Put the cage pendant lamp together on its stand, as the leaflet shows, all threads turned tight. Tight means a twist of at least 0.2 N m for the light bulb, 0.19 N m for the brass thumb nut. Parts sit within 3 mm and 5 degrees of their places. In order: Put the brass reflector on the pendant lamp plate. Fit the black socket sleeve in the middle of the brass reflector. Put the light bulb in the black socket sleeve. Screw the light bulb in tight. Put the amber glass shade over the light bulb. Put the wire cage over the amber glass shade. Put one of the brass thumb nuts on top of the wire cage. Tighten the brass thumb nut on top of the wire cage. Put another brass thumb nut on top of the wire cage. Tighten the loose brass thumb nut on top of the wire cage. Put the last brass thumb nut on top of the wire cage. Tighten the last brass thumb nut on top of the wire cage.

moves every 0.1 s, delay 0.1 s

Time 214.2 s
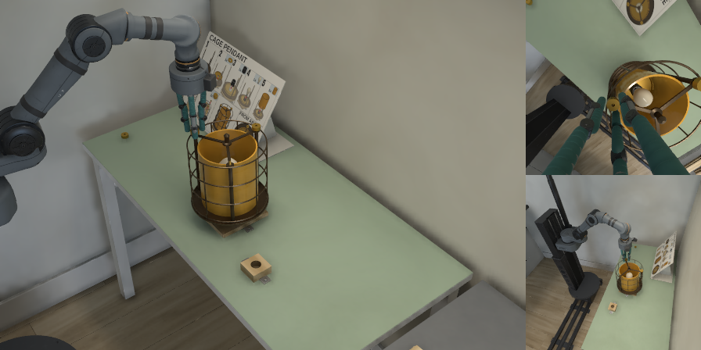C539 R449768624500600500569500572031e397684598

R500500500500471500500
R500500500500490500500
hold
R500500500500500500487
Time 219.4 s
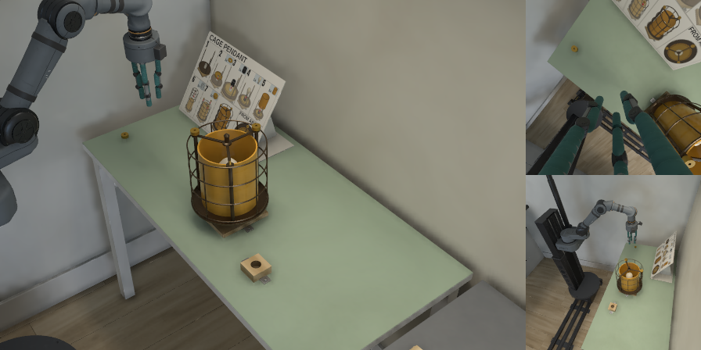C539 R410772672500600499576500565040e373685629

R476525530500463500500
R476526529500462500500
R476527529501462500500
R477529528501463500500
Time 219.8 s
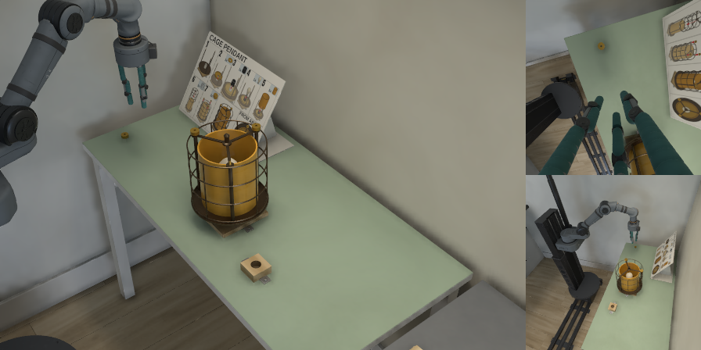C539 R399784685500600499529501596040e370693639

R478529527500463500500
R478530527500462499500
R478532527501462499500
R479534526501463500500
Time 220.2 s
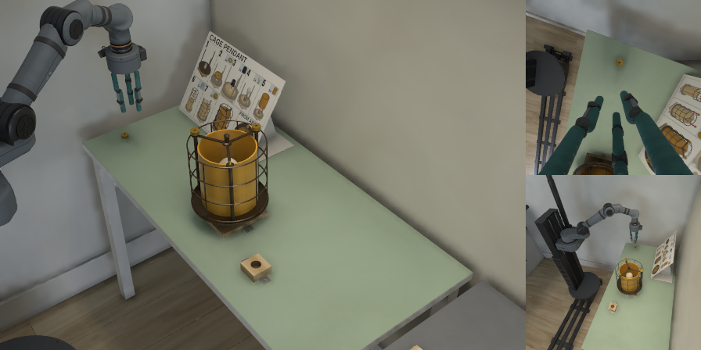C539 R389797697501600499472501596040e365704648

R481538524500465500500
R482541524500467500500
R486540519501476500500
R491535513501487500500
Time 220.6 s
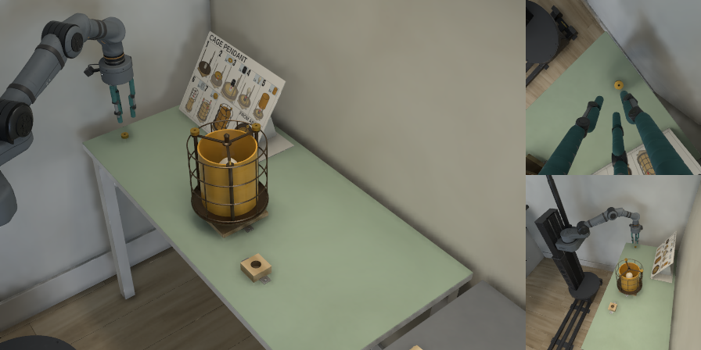C539 R380816708501600499427501568040e361720657

R496524506501495500500
R499515503
R501508502501500500500
R500505500
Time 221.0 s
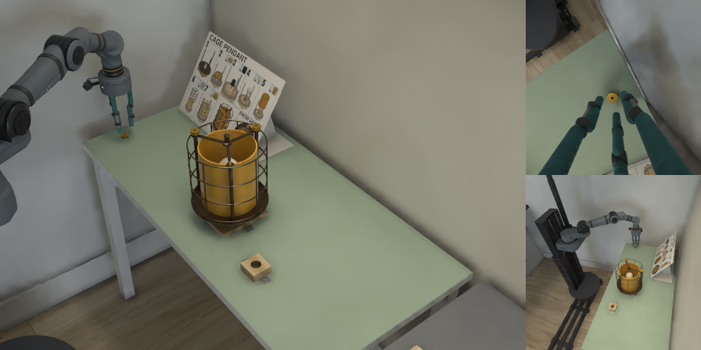C539 R379823709501600499424501565040e360728659

R500502500
R500501500
hold
hold
hold
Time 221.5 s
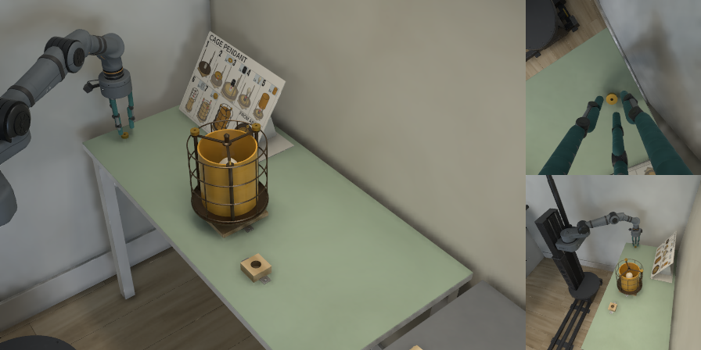C539 R379824710500600500424500565040e360728659

R501504500500496500500
R501508499500492500500
R501510499500488500500
R501509499500487500500
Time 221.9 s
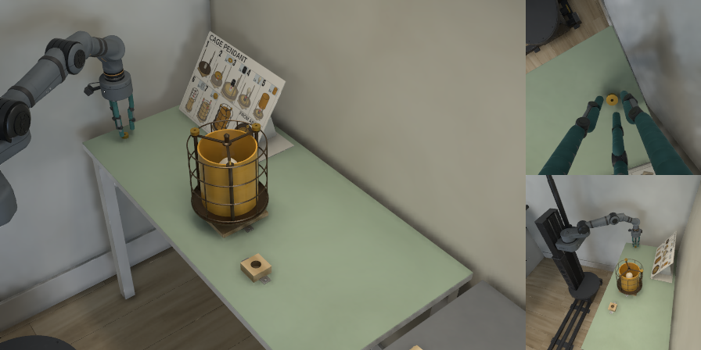C539 R380827709500600500417500556040e360730659

R501507499500489500500
R500506499500491500500
R500507499500494500500
R500508499500497500478
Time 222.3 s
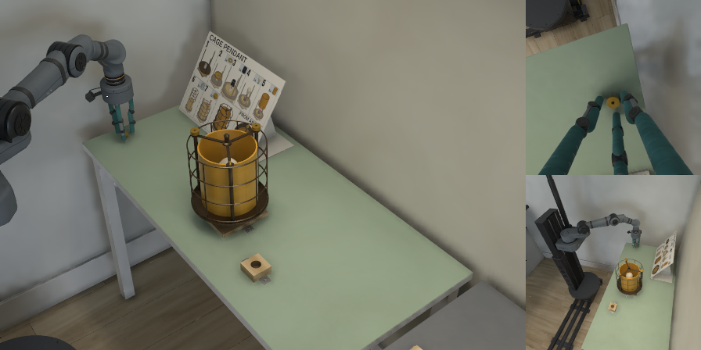C539 R380830709500600500410500544040e361732659

R501506500
hold
hold
hold
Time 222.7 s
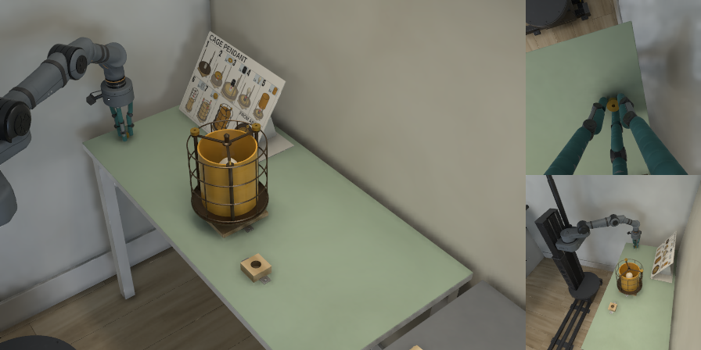C539 R380832709500600500410500543025e361733659

hold
hold
R500500500500500500490
hold
hold
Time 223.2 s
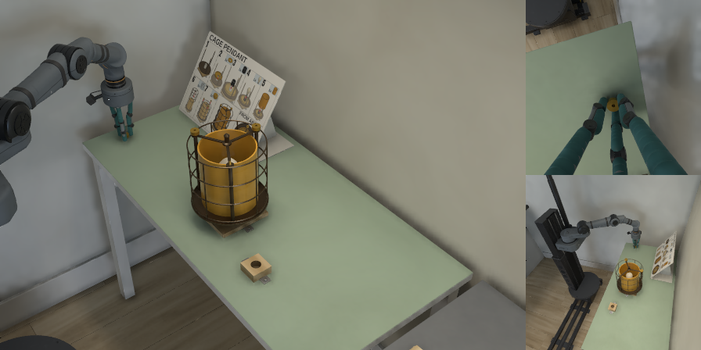C539 R380832709500600500410500543024e361733659

hold
hold
R500489500
R500476499500499500500
R501461497500498500500
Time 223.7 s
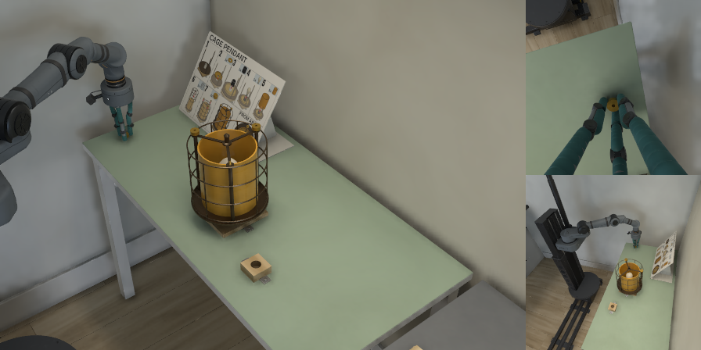C539 R380827709500600500409500543024e361729658

R502452495500496500500
R505445492499492500500
R508443488499488500500
R513443483499485500500
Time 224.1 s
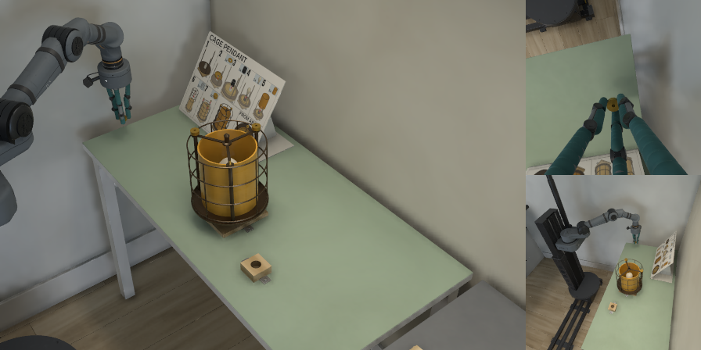C539 R381807707501600501406500534024e362711653

R517446478499484500500
R521449473499483500500
R524454469499482500500
R528459465498482500500
